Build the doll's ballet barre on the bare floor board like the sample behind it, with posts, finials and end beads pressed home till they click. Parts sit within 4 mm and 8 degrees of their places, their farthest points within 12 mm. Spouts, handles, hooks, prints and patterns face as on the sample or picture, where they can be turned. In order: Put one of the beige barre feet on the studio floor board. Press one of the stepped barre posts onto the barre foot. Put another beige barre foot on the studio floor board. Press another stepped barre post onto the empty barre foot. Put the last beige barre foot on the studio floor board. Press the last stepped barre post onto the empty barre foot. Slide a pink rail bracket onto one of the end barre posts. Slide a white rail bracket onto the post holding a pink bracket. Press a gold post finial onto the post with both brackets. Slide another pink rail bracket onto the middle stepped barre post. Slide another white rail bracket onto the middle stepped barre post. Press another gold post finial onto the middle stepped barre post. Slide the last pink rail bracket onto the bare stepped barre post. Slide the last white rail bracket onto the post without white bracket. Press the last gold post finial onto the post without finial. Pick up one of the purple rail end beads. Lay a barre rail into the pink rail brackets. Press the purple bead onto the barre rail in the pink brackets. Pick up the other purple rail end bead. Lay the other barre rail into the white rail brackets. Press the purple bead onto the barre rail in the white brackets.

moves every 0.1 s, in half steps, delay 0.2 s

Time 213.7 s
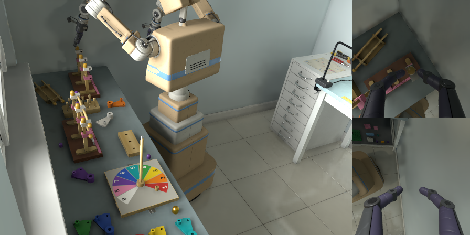C536 R475716768475593527471466589035t500473646i500525646e535627772 L371703708469595505510497599022t500519646i500481646e416630655

L503498500i500504500
Lt500496500i500504500
L503500500t500496500i500504500
Li500504500
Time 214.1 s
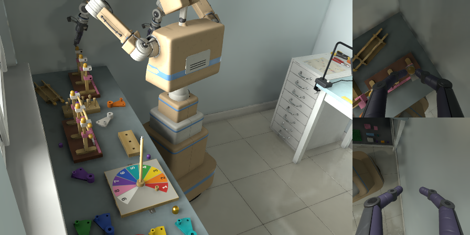C536 R475716768475593527471466589035t500473646i500525646e535627772 L371703708469595505510497599014t500515646i500485646e416630655

L504500498t500496500i500504500
L504504498t500496500i500504500
L501510498i500504500
L501514498t500496500i500504500
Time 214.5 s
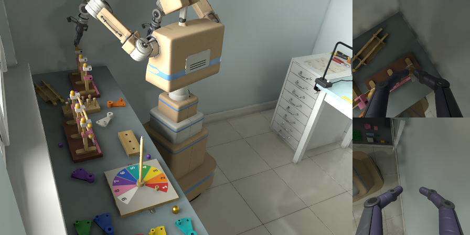C536 R475716768475593527471466589035t500473646i500525646e535627772 L371704708469595505510498599007t500512646i500488646e416630655

L501512498t500496500i500504500
L503512500t500496498i500508496
L501516498t500496498i500510496
hold
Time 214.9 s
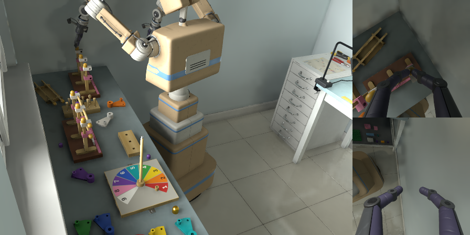C536 R475716768475593527471466589035t500473646i500525646e535627772 L371705708469595506510497599002t500508646i500490647e415631655

Li500510496
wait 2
L498520499
L498524499
hold
